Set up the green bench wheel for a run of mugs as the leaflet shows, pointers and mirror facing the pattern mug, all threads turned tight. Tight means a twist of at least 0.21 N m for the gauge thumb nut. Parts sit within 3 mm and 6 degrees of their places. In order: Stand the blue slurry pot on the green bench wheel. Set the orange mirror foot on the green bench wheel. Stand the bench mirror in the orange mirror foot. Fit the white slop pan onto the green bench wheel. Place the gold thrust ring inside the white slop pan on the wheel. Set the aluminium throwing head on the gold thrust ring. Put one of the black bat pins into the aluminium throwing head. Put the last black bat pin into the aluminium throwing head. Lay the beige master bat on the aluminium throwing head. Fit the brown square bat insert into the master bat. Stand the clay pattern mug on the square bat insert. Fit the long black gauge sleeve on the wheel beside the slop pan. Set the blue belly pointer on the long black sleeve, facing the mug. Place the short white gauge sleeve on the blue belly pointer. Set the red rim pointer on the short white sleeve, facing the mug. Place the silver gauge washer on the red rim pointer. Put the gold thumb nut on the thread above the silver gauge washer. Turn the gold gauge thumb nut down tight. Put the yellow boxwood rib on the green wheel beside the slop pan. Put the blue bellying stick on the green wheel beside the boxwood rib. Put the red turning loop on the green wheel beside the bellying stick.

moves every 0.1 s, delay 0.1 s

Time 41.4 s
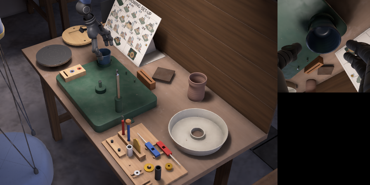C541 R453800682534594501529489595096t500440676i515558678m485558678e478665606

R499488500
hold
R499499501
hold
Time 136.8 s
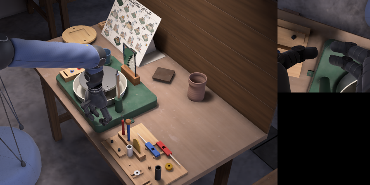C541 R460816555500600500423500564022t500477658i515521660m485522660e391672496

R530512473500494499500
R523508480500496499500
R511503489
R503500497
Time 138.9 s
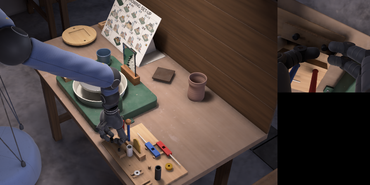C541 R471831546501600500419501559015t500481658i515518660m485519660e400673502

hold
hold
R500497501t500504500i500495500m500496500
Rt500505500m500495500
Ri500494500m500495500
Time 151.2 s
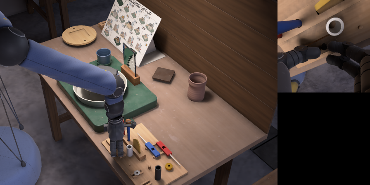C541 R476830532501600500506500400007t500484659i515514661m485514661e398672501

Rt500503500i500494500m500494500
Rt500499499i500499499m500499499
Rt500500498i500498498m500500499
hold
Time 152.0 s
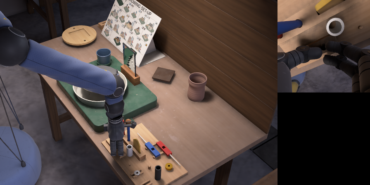C541 R476830532501600500506500400003t500486658i515513661m485509660e399672501

R498487500i500496498
R499485500
R498484502
R494478507
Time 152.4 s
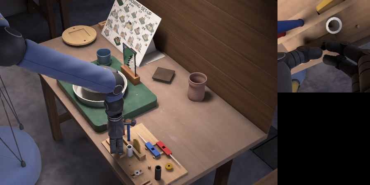C541 R476825532501600500506500400002t500486659i515513661m485509660e396671499

R488471513
R483463520e483498490
R480457523e479499488
R479454524e481500489
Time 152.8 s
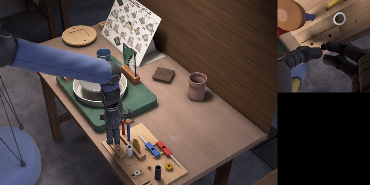C541 R471813538502600500506500400002t500486659i515513661m485509660e386670493

R479454525e486500492
R480456526e489500494
R481459530e494501497
R481468537
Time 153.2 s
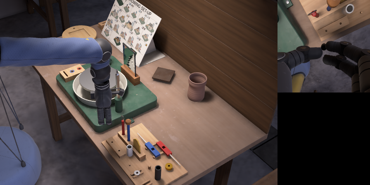C541 R462794549502600500506500400002t500486659i515513661m485509660e379670489

R483478546
R485489551
R487496553
R488499554
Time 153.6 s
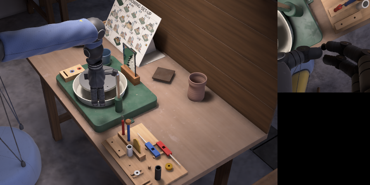C541 R456786569502600500506500400002t500486659i515513661m485509660e388669494

R488499554
R490501553
R494505552
R505514548
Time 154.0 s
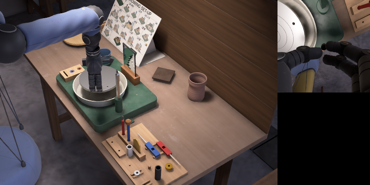C541 R452787594501600500506499400002t500486659i515513661m485509660e404670505

R515522541e539504533
R519524529e531501528
R518519519e520502520
R509510509
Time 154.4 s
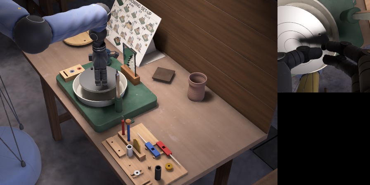C541 R459797607500600500506500400002t500486659i515513661m485509660e418671518

hold
R498498499501500499500
hold
hold
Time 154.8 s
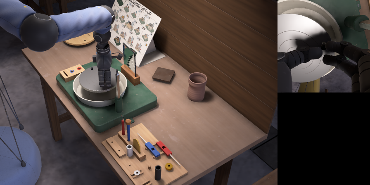C541 R460798609501600500506500400002t500486659i515513661m485509660e418671518

R500500501501500499500
R499502501502500498500
R498502500
R498501499
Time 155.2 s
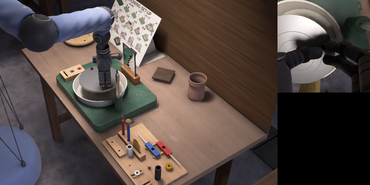C541 R460800609503600502506502400002t500486659i515513661m485509660e417672517

R498501500
R498502500
R499502501
R499501500
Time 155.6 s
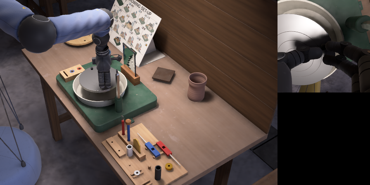C541 R460801609503600502506502400002t500486659i515513661m485509660e417672517

hold
hold
hold
R498501501
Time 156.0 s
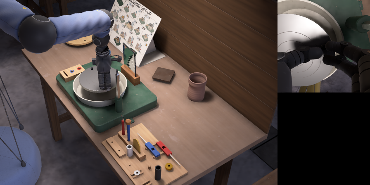C541 R460801609503600502506502400002t500486659i515513661m485509660e417672517

R498503501t500501500
Ri500499499
Rt500499500i500501500m500501500
Rt500498499i500503500m500503500
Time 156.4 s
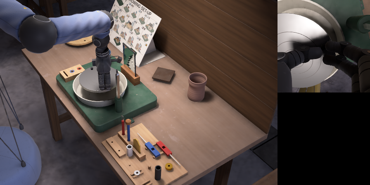C541 R460803609503600502506502400003t500486659i515512661m485509660e418672518

Rt500496499i500504500m500504500
Rt500494500i500506500m500509500
Rt500496500i500505499
Ri500503499
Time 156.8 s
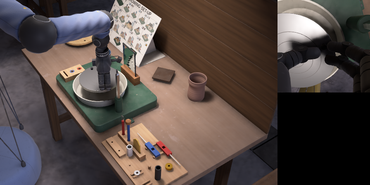C541 R460802609503600502506502400014t500480658i515518661m485516660e418672518

hold
hold
R498497502t500496500i500503500m500504500
R496487508t500488502i500512500m500512500
R492477517500501500500t500486501i500513500m500514500
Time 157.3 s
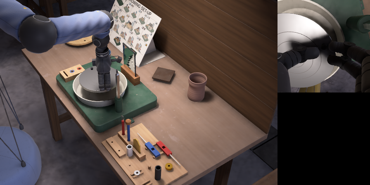C541 R460801610503600502506502400023t500476659i515522660m485522660e418672518

R485475531500502500500i500511500
R480480543499503501500
R478487549499503501500t500498499e528499533
R478494551499503501500e530498537
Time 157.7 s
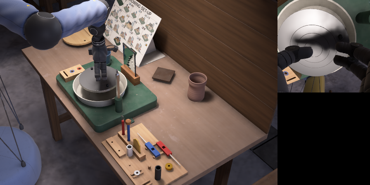C541 R452792627502600502502502400044t500466659i515532660m485533660e426671528

R478497551500503500500
R477498550500503500500
R476498550500503501500
R476498551500503501500
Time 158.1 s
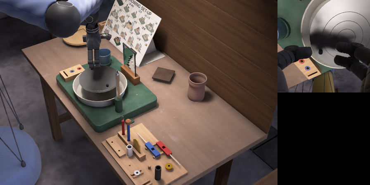C541 R444792646502600501498501400045t500465658i515533660m485533660e439672547

R477498551500503500500e524503548
R478499550500503500500e522500549
R478499550500503500500e522489554
R477499551500503500500e520490556
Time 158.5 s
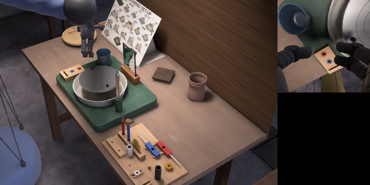C541 R435792668502600501493501400045t500465658i515533660m485533660e449671571

R477498551500503500500e516498554
R477498550501503501500e511504553
R477502549500503501500e509508554
R477505549500503500500e508499557
